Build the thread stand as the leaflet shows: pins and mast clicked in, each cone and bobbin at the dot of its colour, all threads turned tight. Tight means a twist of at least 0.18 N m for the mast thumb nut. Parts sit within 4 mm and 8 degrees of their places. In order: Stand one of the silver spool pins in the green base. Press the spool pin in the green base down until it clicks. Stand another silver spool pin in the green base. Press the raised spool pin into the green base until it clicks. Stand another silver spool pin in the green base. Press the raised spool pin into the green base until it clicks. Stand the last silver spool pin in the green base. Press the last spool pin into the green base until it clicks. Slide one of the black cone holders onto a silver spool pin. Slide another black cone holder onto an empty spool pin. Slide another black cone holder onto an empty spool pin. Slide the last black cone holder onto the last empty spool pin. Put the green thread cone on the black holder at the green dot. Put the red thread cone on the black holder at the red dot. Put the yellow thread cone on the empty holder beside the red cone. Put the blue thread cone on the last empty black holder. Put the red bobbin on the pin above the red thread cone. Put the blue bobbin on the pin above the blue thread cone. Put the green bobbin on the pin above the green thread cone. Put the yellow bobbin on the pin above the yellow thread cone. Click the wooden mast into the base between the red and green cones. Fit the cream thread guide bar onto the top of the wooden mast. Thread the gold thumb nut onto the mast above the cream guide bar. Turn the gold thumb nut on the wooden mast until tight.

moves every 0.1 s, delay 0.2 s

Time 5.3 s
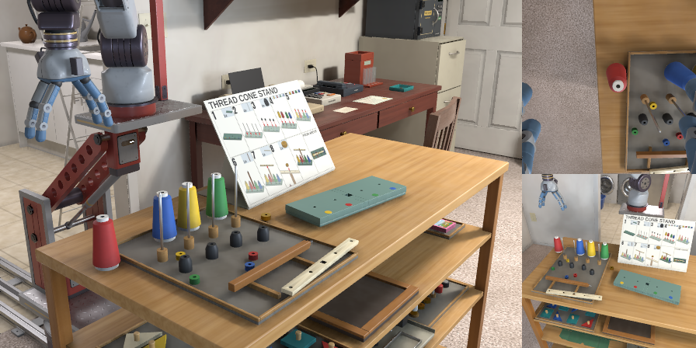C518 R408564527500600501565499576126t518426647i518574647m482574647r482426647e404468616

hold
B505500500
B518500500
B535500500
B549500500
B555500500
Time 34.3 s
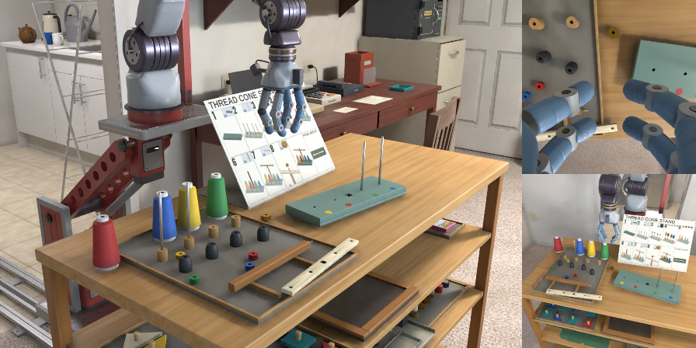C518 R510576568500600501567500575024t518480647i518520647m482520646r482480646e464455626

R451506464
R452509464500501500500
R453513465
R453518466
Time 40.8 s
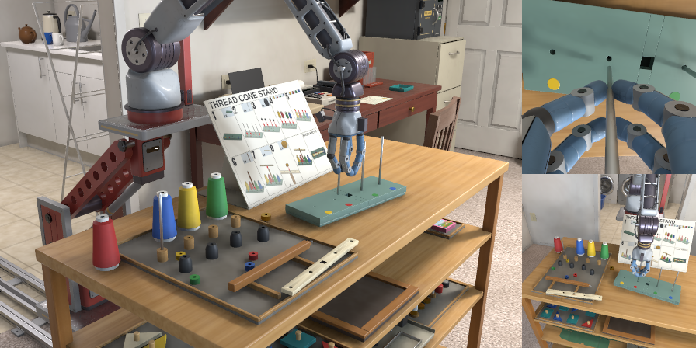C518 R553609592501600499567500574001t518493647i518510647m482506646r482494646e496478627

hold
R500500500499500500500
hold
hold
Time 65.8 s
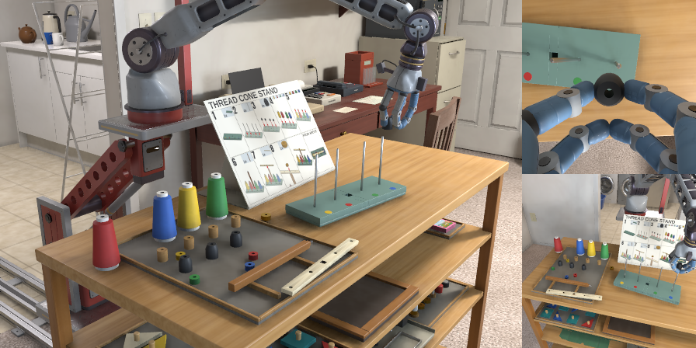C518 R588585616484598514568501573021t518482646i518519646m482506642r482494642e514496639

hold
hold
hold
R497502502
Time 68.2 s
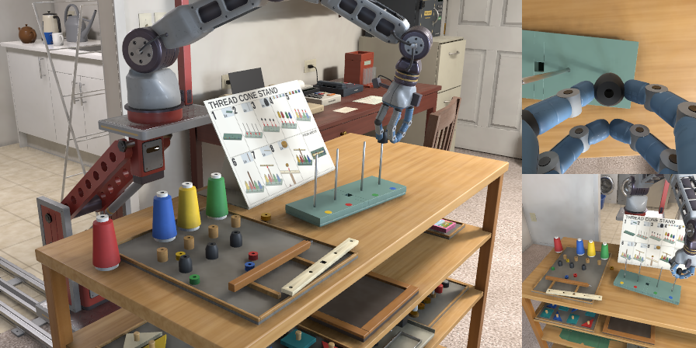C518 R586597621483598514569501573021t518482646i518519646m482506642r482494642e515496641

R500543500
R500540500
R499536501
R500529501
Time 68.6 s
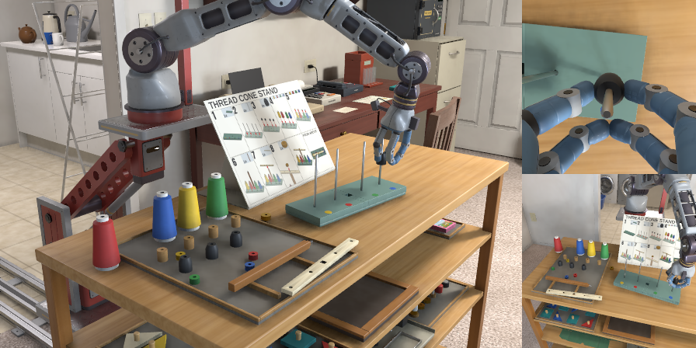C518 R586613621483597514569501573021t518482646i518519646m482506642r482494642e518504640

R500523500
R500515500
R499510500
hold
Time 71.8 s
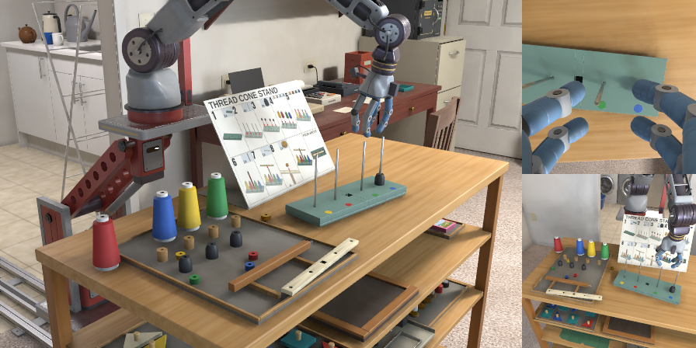C518 R568587614484598514569501573039t519473647i518528647m482528646r482472646e504481638

R450494470
R451496468
R452499465
R454501464
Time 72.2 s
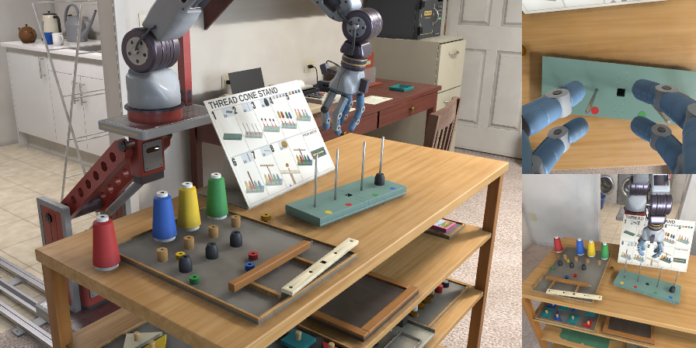C518 R547583603484598514569501573039t519473647i518528647m482528646r482472646e491469634

R455504463
R457506461
R458508460
R460510458
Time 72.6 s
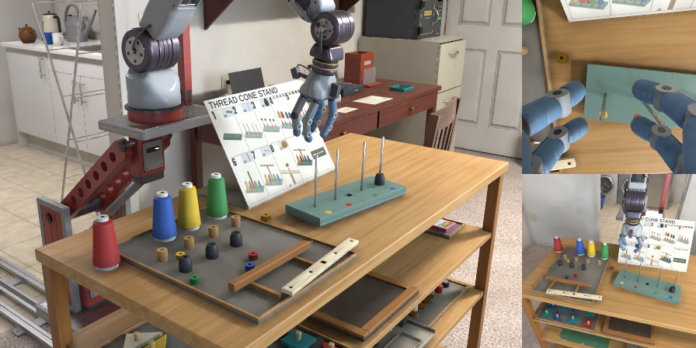C518 R529584589484598515569500573039t519473647i518528647m482528646r482472646e481465628

R462512458
R464515456500500500500
R466518456
R467521455
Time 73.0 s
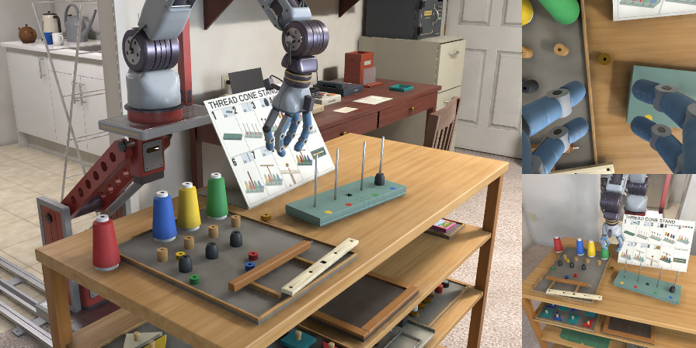C518 R512588572484598515569500573039t519473647i518528647m482528646r482472646e474466618

R470524457
R472528457
R476534460
R478539463
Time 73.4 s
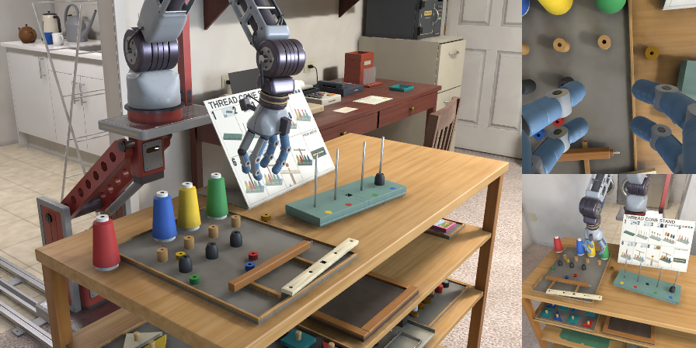C518 R499597555484598515569500573039t519473647i518528647m482528646r482472646e470472606

R484542471
R489541480
R495534489
R497524495
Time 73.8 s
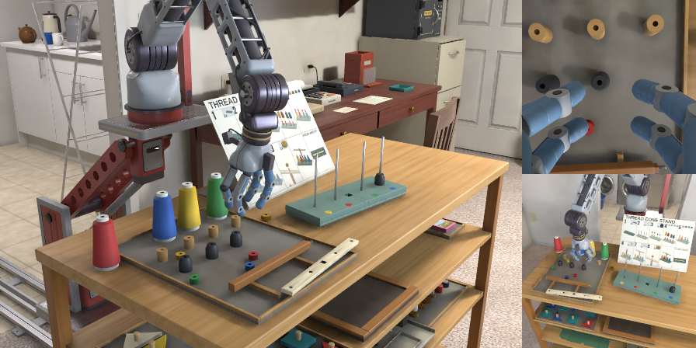C518 R491613542484597516569500573039t519473647i518528647m482528646r482472646e468485594

R499514499
hold
hold
hold
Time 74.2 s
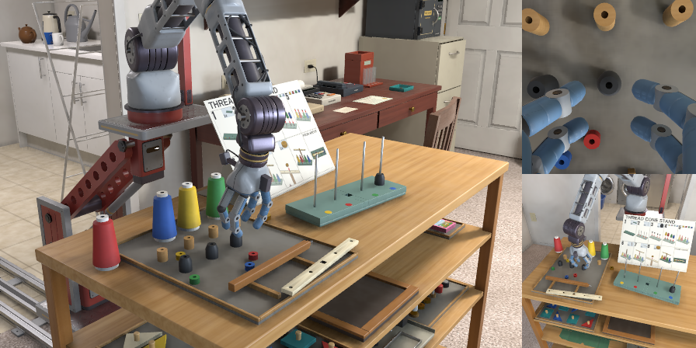C518 R490622540484598515569500573039t519473647i518528647m482528646r482472646e468493589

hold
R500504500
R500509500
R500516500
R500519500
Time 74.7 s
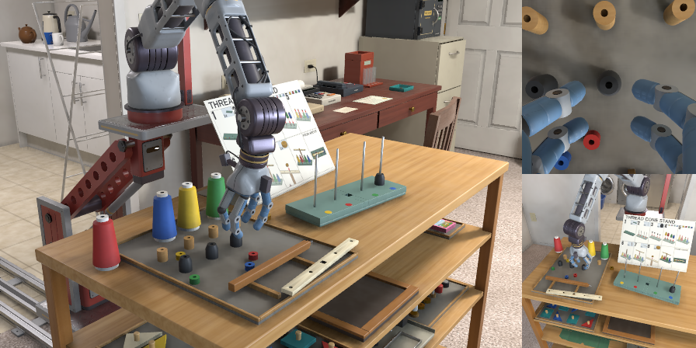C518 R490623540484598515569500573039t519473647i518528647m482528646r482472646e469493589

R500518500
R500513500
R500507500
hold
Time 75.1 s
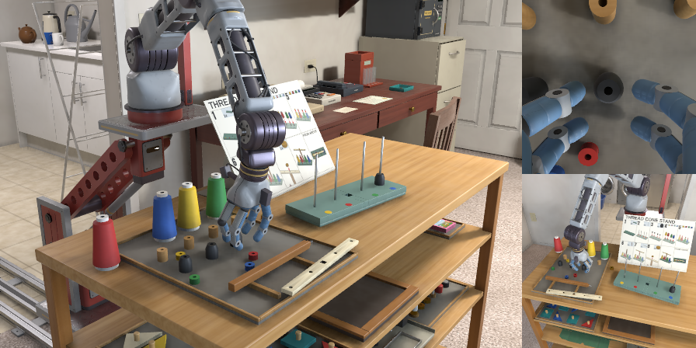C518 R490630540484598515569500573039t519473647i518528647m482528646r482472646e470498587

hold
Rt500502500i500498500m500499500r500501500
Rt500506500i500494500m500495500r500505500
Rt500509500i500491500m500492500r500508500
Rt500505500i500494500m500490500r500510500
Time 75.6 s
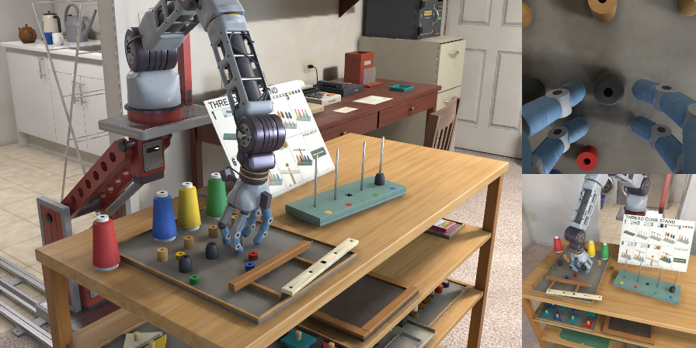C518 R490631540484598515569500573038t519473647i518528647m482528646r482472646e470499587

Rt500505500i500494500m500495500r500505500
Rt500501500i500499500m500495500r500505500
Rt500505498i500493497m500496498r500504498
Rt500509496i500486495m500490496r500510496
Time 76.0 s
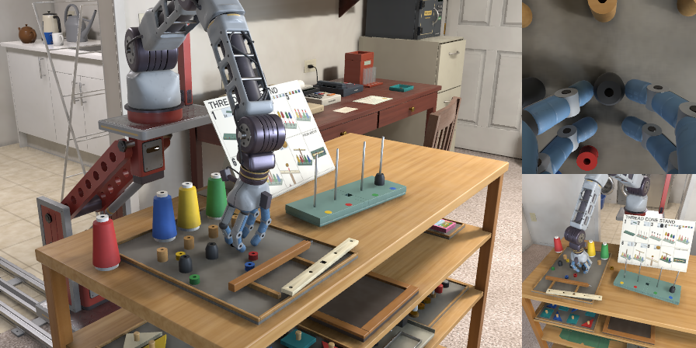C518 R490631540484598515569500573025t519480647i518521647m482518646r482481647e470499587

Rt500513495i500482493m500487494r500513494
Rt500512496m500490496
Rt500512496i500482494m500494498
Rr500504499
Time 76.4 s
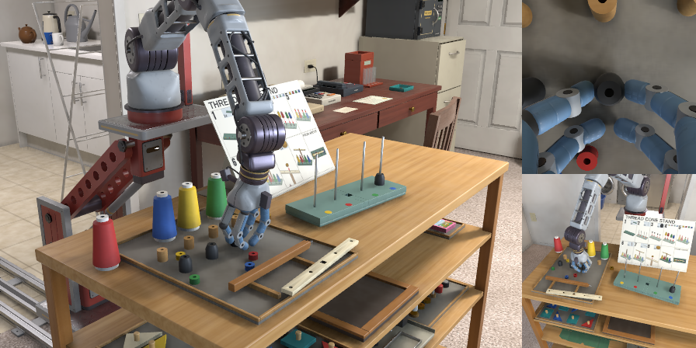C518 R490631540484598515569500573022t519482646i518520646m482509643r482491643e470499587

hold
hold
R500493500
R501484500
R502469501
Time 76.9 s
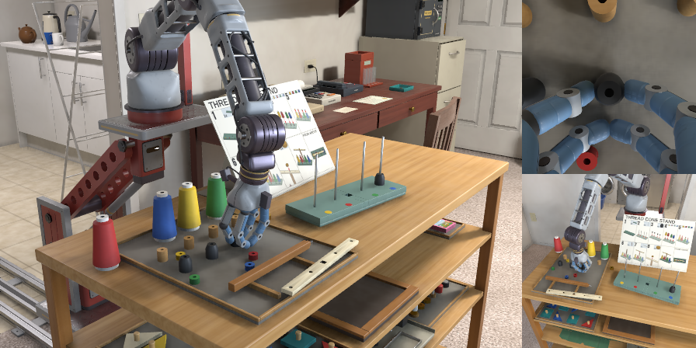C518 R490631540484598515569500573021t519482646i518519647m482507642r482494642e470499587

R505458503
R514452511
R524454519
R532459526
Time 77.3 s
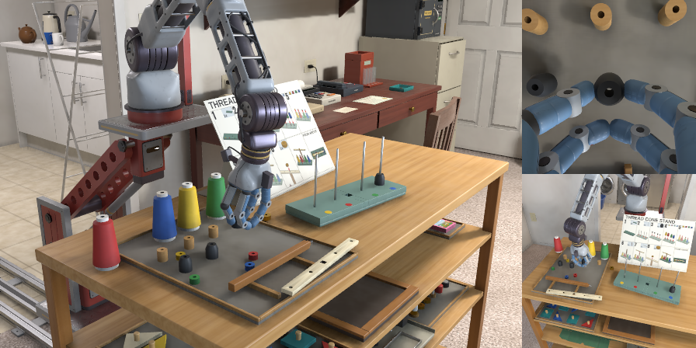C518 R491617541484598515569500573021t519482646i518519647m482507642r482494642e469492590

R536464529
R540470533
R542474534
R543477535
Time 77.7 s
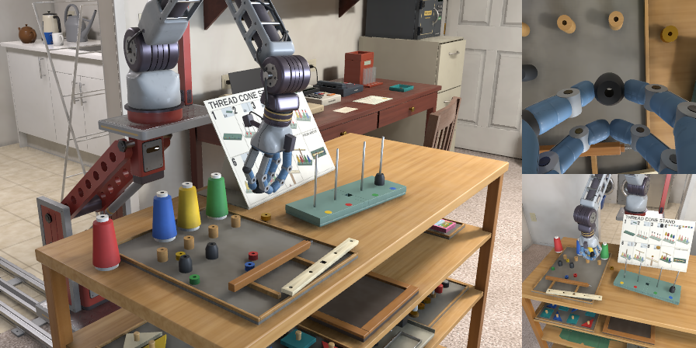C518 R502603549484598514569501573021t519482646i518519647m482507642r482494642e472480600

R543479535
R543482536
R544484535
R545485536
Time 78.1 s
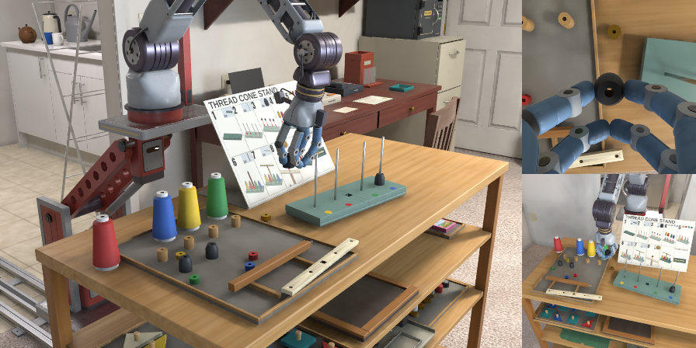C518 R522592564484598514569501573021t519482646i518519647m482507642r482494642e479475611

R545486536
R545489537
R546490537
R546492537
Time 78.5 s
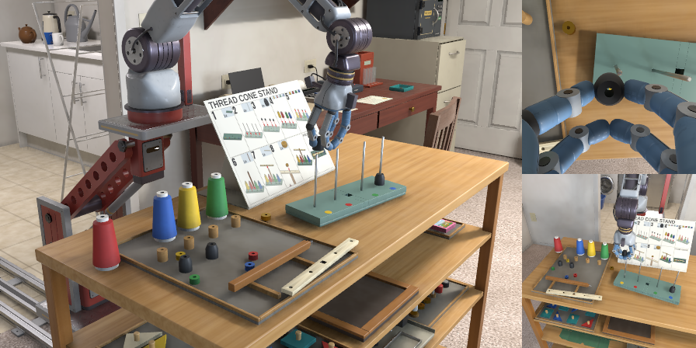C518 R540586579484598514569501573021t519482646i518519647m482507642r482494642e487475619

R546494537
R546497537
R545500537
R539505533
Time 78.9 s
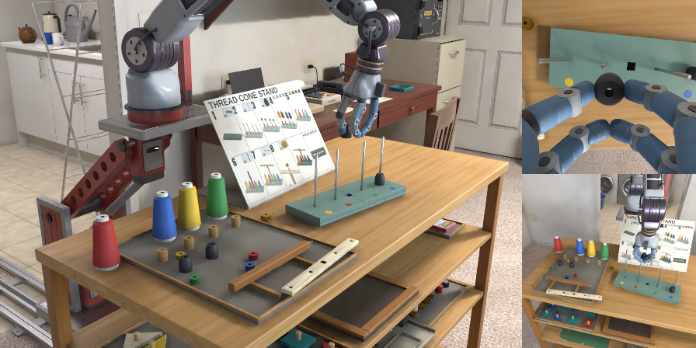C518 R559583593483598514569501573021t519482646i518519647m482507642r482494642e496478627

R533510527
R521512516
R510512508
R502507502
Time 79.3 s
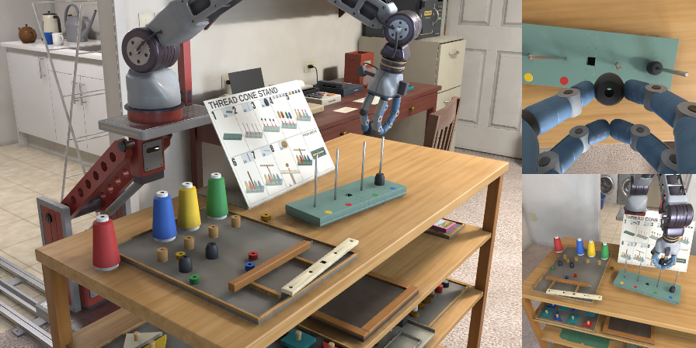C518 R574586605483598514569501573021t519482646i518519647m482507642r482494642e505486633

R501503501
hold
hold
R497501502
R494503504
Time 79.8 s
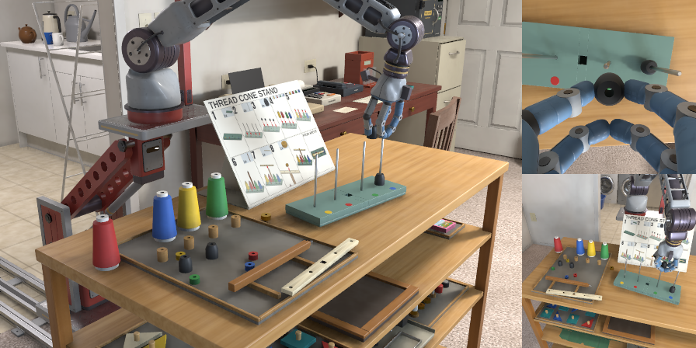C518 R576588606484598515569501573021t519482646i518519647m482507642r482494642e507489633

R492503505
R492504505
R494503504
R496503503
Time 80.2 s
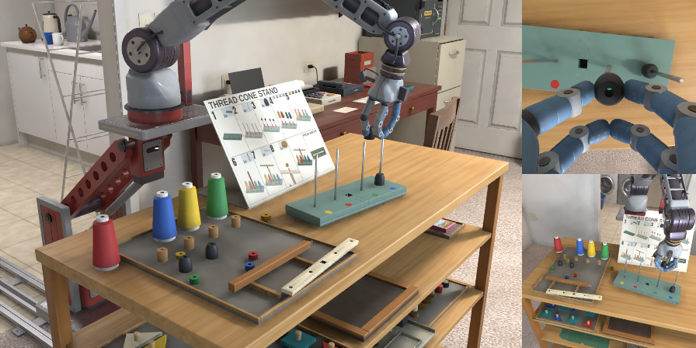C518 R574589607484598515569501573021t519482646i518519647m482507642r482494642e506487634

R498503501
R499503500
R500504500
R500504500
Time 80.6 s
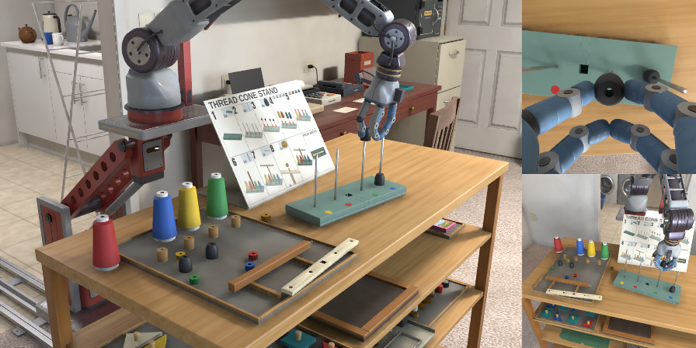C518 R572591609484598515569501573021t519482646i518519647m482507642r482494642e506485635

R500505500
R500505500
R500504500
hold
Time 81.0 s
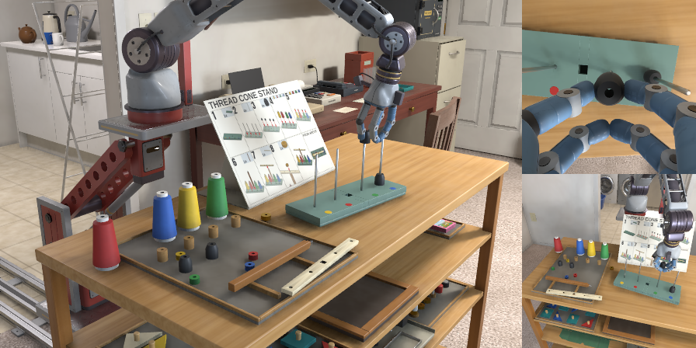C518 R572592609484598515569501573021t519482646i518519647m482507642r482494642e506486634

hold
R500506500
R500513500
R500525501
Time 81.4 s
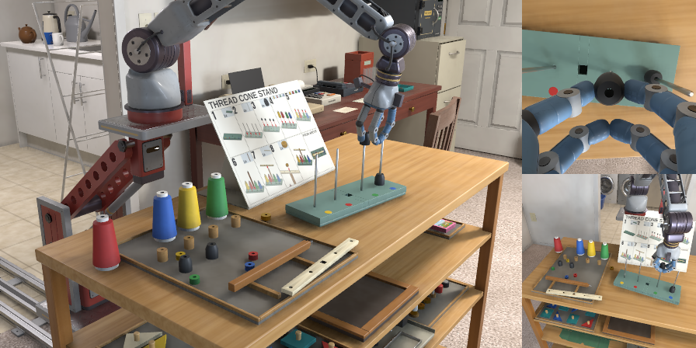C518 R572593609484598515569501573021t519482646i518519647m482507642r482494642e506487634

R500534501
R500541501
R500543501
R500540501
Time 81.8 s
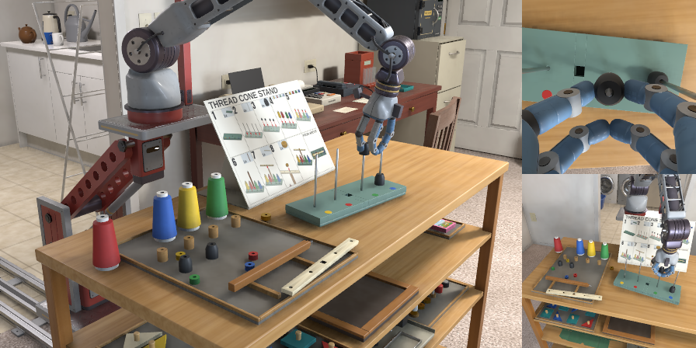C518 R572602609484598515569501573021t519482646i518519647m482507642r482494642e509491633

R500536500
R500529500
R500523500
R500515501
